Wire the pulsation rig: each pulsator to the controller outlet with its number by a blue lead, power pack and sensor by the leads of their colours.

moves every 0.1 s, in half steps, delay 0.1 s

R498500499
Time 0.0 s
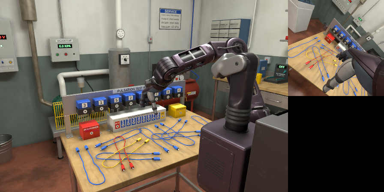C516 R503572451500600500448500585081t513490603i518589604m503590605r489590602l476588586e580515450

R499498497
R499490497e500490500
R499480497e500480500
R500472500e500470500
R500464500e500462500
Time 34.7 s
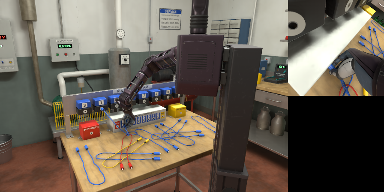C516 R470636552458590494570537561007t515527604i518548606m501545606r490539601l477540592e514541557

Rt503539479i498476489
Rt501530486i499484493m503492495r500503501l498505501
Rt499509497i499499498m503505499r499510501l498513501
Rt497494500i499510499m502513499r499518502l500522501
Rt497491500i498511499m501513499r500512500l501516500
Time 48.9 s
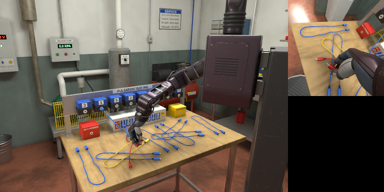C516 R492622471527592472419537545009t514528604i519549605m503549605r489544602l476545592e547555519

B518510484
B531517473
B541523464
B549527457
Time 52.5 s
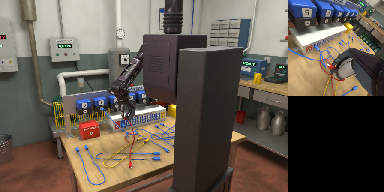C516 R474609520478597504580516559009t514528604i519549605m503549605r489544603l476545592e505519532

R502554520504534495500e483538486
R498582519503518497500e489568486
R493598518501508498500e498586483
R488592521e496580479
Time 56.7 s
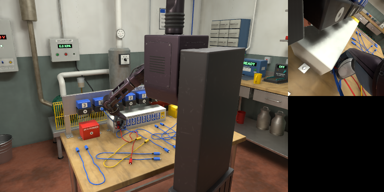C516 R460636547481598504583514554007t513529604i517550606m504549606r490544603l477543592e499549518

hold
R494498511
R497498503
R503500497
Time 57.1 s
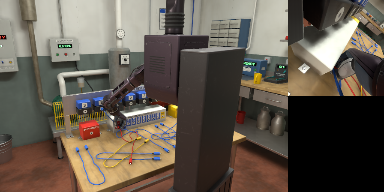C516 R460636547480598504583514555007t513529604i517550606m504549606r490544603l477543592e499548519

R506500489
hold
hold
R505498494
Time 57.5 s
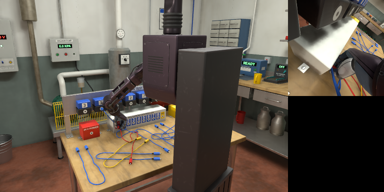C516 R460636547480598504582514555007t515529604i517550606m504548606r490543603l477543592e500547521

hold
hold
R503498497500500500500
hold
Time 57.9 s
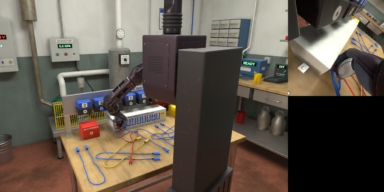C516 R460636547480598504582515555007t515529604i517549606m504548606r490543602l477543592e500546521

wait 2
Rt503537479i499476489m500488494
R503498497t502531485i499482492m500492496r500499498l499503501
Rt499512495i500496497m499502498r499508500l498509501
Rt498494500i501508500m499510500r499518502l499514500
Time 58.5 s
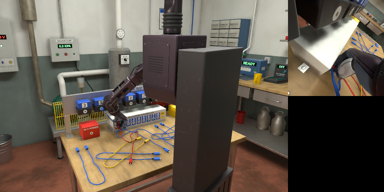C516 R460636547480598504582515555008t515529604i515549606m505548606r490543602l477545592e500546521

Rt498490500i502510500m499511500r499515501l501514499
Rt498488501i502509500m499510501r500509499l501510499
Rt499493501i501505500m499510501l501506500
Rt500498500i500501500m499510501
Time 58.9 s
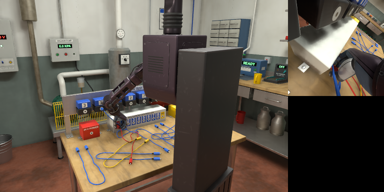C516 R460636546480598504582515555027t512518605i518560605m504555604r489559602l477561592e500546521

Rm499510501l500501500
Rm499511502
Rm499511502
R508498499m499511502
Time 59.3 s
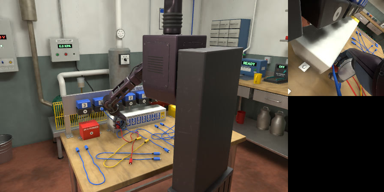C516 R460636546480598504582515555027t513519604i517560605m503557604r489560602l477562592e500546521

R512496494m499511502
R518488491m499511502
R520476485
R526460472m500509501
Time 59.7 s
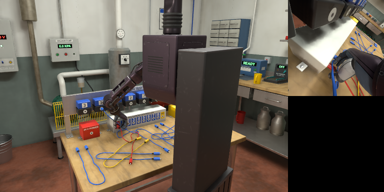C516 R462633545480598505582514555031t513519604i517560605m502566606r489560602l477562592e502543524

R528446456m501497500
R530432447m501493499
R528424443498496499500m501492499e513420526
R526428446497484500500e506420518
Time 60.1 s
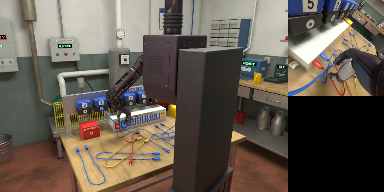C516 R468620535479598504582515556029t513519604i517560605m503562606r489560602l477562592e506529531

R520440450499472502500m500498500e506432512
R515464453496456502500
R508488455495442503500
R504502457493434505500
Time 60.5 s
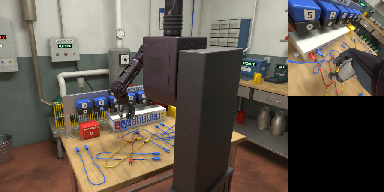C516 R472612525477597495561518578028t513519604i517560605m504560605r489560602l477562592e508519533

R503510456492430504500
R500512456490428502500
R500514456490428502500
R501514457490428502500
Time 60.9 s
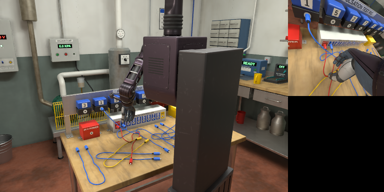C516 R472615515483596476507526596028t513519604i517560605m503560605r489560602l477562592e510518534

R500514456492426501500e573564531
R500512456491426498500e587582532
R502514463491428498500e563558518
R498514458491430498500e535540505
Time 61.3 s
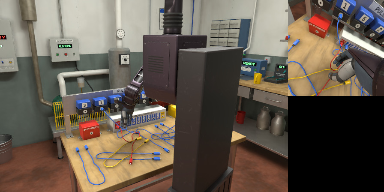C516 R473617507498594466463531587028t513519604i517560605m503560605r489560602l477562592e522529539

R495514455493432497500e520530501
R496510461494440495500e507518498
R498508470495452496500
R500506482497468497500
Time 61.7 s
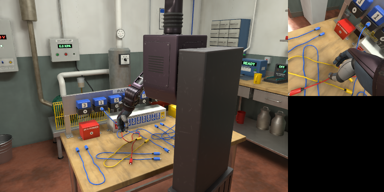C516 R473620499518592465429536560028t513519604i517560605m503560605r489560602l477562592e524534539

R500504487498482499500
hold
hold
hold
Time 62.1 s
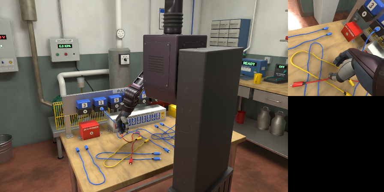C516 R473620498520592466426537556028t513519604i517560605m503560605r489560602l477562592e522533538

B499500497
B491502485
B480504468
B470506451
B464508440
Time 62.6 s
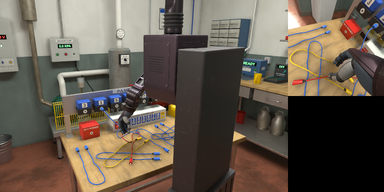C516 R480620497518592464430538560028t513519604i517560605m503560605r489560602l477562592e536533533

B462508438
B466507444
B473505457
B484504474
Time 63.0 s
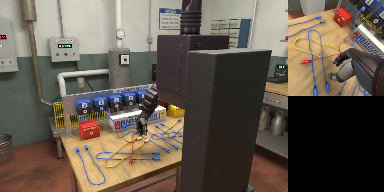C516 R501620490511592462441537572028t513519604i517560605m503560605r489560602l477562592e560533518

hold
hold
hold
hold
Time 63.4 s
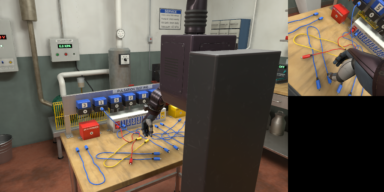C516 R504620489510592462443537573028t513519604i517560605m503560605r489560602l477562592e562533516

hold
hold
hold
hold
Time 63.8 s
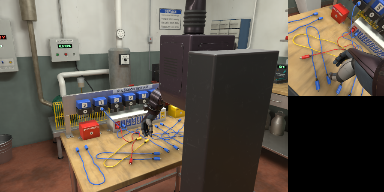C516 R504620489510592462443537573028t513519604i517560605m503560605r489560602l477562592e562533516

hold
hold
R498500495502498501500
R495502491504492502500
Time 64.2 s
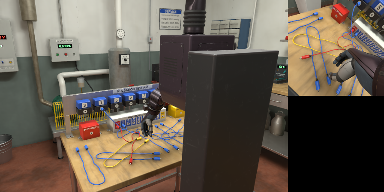C516 R504620489510592462443537573028t513519604i517560605m503560605r489560602l477562592e562533516

R492506483506482505500e506520496
R488510473510470511500e508532492
R484516462514458517500e514546489
R480520456517450521500e523560482
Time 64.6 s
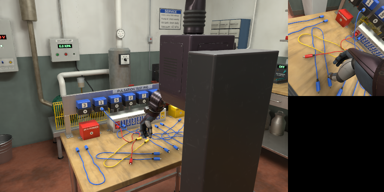C516 R502622486510594469429529565028t513519604i517560605m503560605r489560602l477562592e563539514

R480522452517444525500e535568476
R478522451514442528500e539568471
R478524455509444528500e550578461
R477526459507446527500e547574458
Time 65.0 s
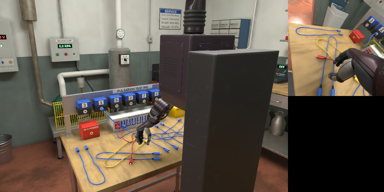C516 R497627476503598482406508532028t513519604i517560605m503560605r489560602l477562592e571554508

R477530468505456524500e524552467
R474532475503468519500e497534477
R474530484501480512500e488526482
R480526491e490524483
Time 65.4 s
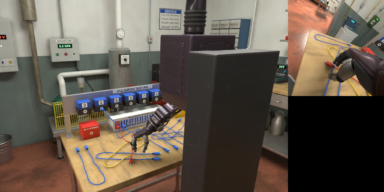C516 R492633470492599485400493503028t513519604i517560605m503560605r489560602l477562592e572563503

R488516497e495518487
R493508497500500500500e500512491
R496504498e502508495
hold
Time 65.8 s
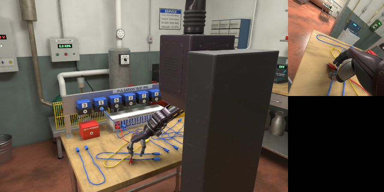C516 R490636470491598484400492501028t513519604i517560605m503560605r489560602l477562592e572566501

hold
hold
hold
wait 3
R493504497504502500500
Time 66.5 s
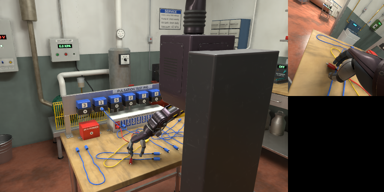C516 R490636470491598484400492501028t513519604i517560605m503560605r489560602l477562592e572566501

R484508493507502499500e493522482
R471514487512504499500e490542463
R465520485516506498500e495564437
R474528489e503560434
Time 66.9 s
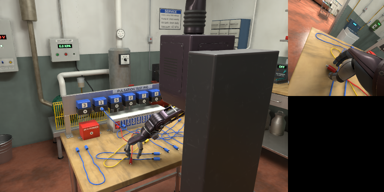C516 R484639468492599492400492504028t513519604i517560605m503560605r489560602l477562592e570574493

R489530495507502499500e505540450
R498526504e502518475
R500518511
R497510512
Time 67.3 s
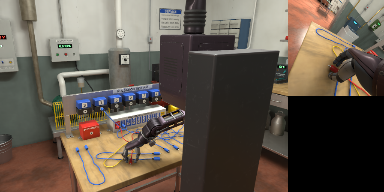C516 R483644469492600495400493504029t513518604i517560605m503560605r489560602l477562592e571579486

R499506508
hold
R498506504t497501500
R499506502
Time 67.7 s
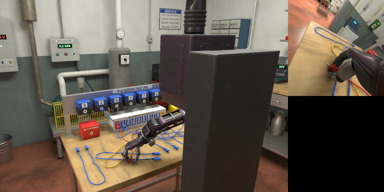C516 R483644470492600495400493504028t515519604i517560605m503560605r489560602l477562592e570579487

Rt496501500
Rt497504500i500494500m500494500r500496500l500495500
Rt498504500
R499504502t499504500i500494500m500494500r500496500l500495500
Rt499504500i500494500m500494500r500496500l500495500
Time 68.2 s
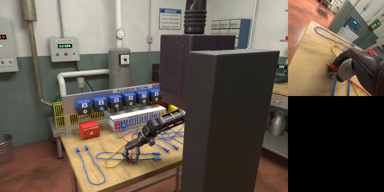C516 R483644470493600495400493504021t513521604i517554606m503555606r489556602l477558592e570579487

R498504499t499504500i500494500m500494500r500496500l500495500
Rt499505500i500494500m500494500r500496500l500495500
Rt499505500i500494500m500494500r500496500l500495500
Rt499506500i500494500m500494500r500496500l500495500
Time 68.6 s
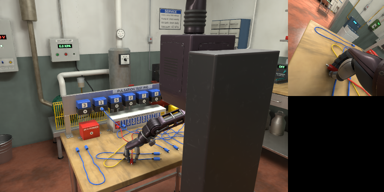C516 R483644470493600495400493504012t513523605i517548606m503548606r489552602l476552592e571579487

Rt500506499i500497499m500498499r500490500l500492500
Rt501513496i500494497m500498498
Rt501520493i500491495m500496496l501496500
Rt501521492
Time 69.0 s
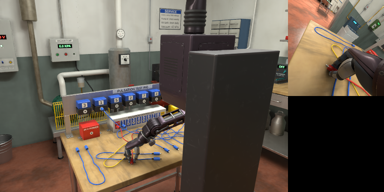C516 R483644470493600495400493504010t513523605i518545606m503546606r489543602l476544592e570579487

Rt501523493i499488495m500492498r501497499l501496500
Rm501492498
Rt501521493
hold
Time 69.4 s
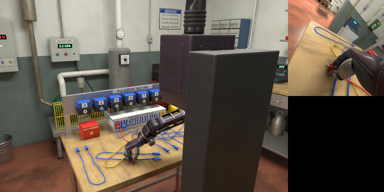C516 R483644470492600496400493504008t514525605i519546606m503546606r489542602l477540592e570579487

hold
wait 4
R499500497
R499494497
R499482497
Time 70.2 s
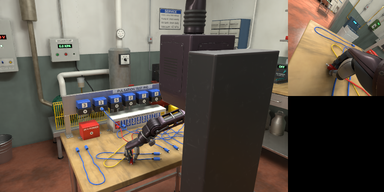C516 R483644470492600496400493504008t514525605i519546606m504546606r489542602l477539592e571579487

R498470499
R500474500
R498484499
hold
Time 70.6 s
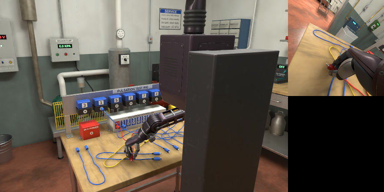C516 R483639470492600495400493504008t514525605i519546606m504546606r489542602l477539592e572577489

hold
R499500497
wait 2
R498498499499502497500
R500496500498504495500
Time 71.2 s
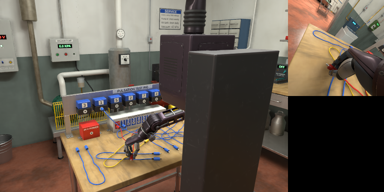C516 R483639470493600495400493504008t514525605i519546606m504546606r489542602l477539592e571577489

R499488502498510486500
R500482504496518474500
R500476509491528465500
R503472512488536464500
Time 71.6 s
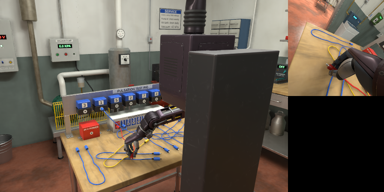C516 R484636471505600493401506514008t514525605i519546606m504546606r489542602l477539592e567576491

R507472514488546468500
R511474516489552475500e477488512
R512478516489558484500e484476526
R513478519491560490500e488468532
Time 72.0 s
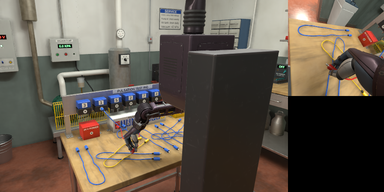C516 R487630475520595476418529549008t514525605i519546606m504546606r489542602l477539592e562573493

R515480520492562492500e490466533
R514482517494560493500e491464531
R512484512495550496500e492472523
R509488510495540496500e494478517
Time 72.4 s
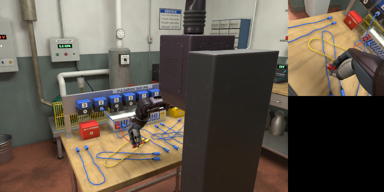C516 R489626478513593466443535575008t514525605i519546606m504546606r489542602l477539592e560566500

R506492507496524498500e496484514
R501496503498512499500e496488509
R501498498
hold
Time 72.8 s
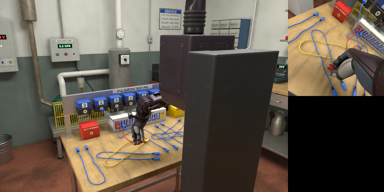C516 R491625479508592462456538582008t514525605i519546606m504546606r489542602l477539592e560564502

hold
hold
B502499503
B506497513
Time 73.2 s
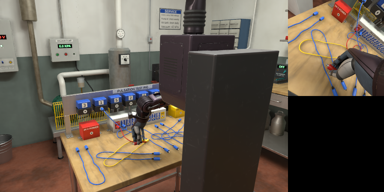C516 R491625479508592462456538582008t514525605i519546606m504546606r489542602l477539592e560564502

B512493528
B519489543
B525486555
B530485564
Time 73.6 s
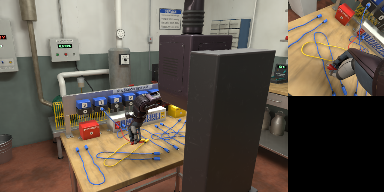C516 R484625480512592463449537577008t514525605i519546606m504546606r489542602l477539592e548564512

B533484570
R496500499 B534483573
B534483574
B532483571
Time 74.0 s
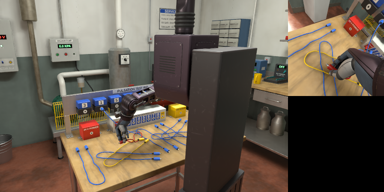C516 R466625483520592467432538563008t514525605i519546606m504546606r489542602l477539592e524564527

B529485563
B525487554
B519490542
B512493528
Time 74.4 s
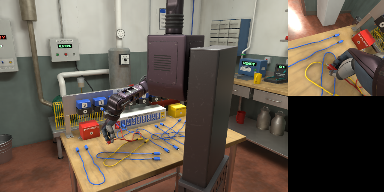C516 R454625482525592470423538552008t514525605i519546606m504546606r489542602l477539592e504564534

B506497514
hold
hold
hold
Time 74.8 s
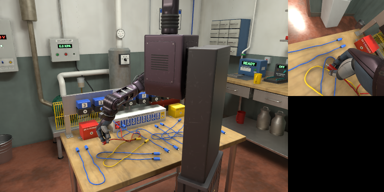C516 R452625481526592471421538549008t514525605i519546606m504546606r489542602l477539592e501564535

hold
R498500501500504500500
R498500501500508500500e492492503
R498500504500520500500e486482505
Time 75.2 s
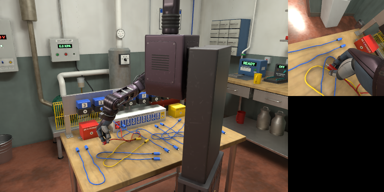C516 R452625481526592471422538551008t514525605i519546606m504546606r489542602l477539592e501563535

R494500509500534500500e481476504
R492500513498550501500e478474504
R490502517498560501500e474472502
R488502521500566500500e470472500
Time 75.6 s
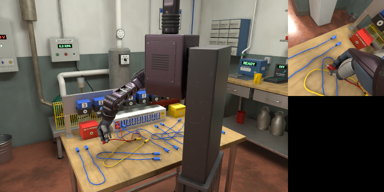C516 R450625484516592464439538570008t514525605i519546606m504546606r489542602l477539592e496558536

R488502521500570500500e470472497
R490500520500570503500e471472494
R490500520500572503500e471472491
R489502518501570502500e468474486
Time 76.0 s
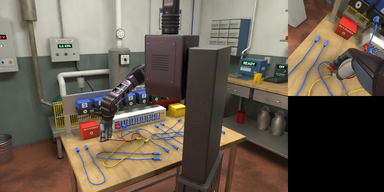C516 R447626489495592461480538590008t514525605i519546606m504546606r489542602l477539592e490552535

R489502518501570502500e471476487
R489502518501570502500e472478486
R489502518501570502500e474478484
R485510521501570502500e470476480
